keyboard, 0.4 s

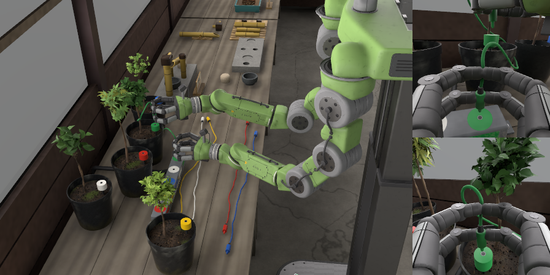R -239 929 1549, -98 0 -21, -21 0 98, 0, tips 19 -5 133, 18 6 133, -18 10 129, -18 -12 130. L -162 1045 1506, -93 0 36, 36 0 93, 0, tips 18 7 130, 18 -4 130, -18 -12 128, -18 10 129. Base. Camera 1969, -2 56 83, 100 4 0

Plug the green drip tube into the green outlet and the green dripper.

R> a4 f6 w1 k2 L> a1 f8 w1 i1 j1
